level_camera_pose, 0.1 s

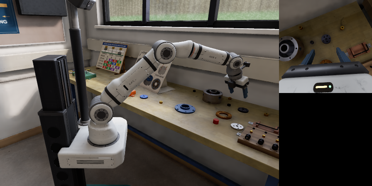R 568 369 952, 43 87 23, 48 0 -88, 74. Base. Camera 1357, 0 36 93, 100 -1 0
R642592488543587523548500412074 B500500500

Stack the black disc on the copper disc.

R650602491542587524549500413074
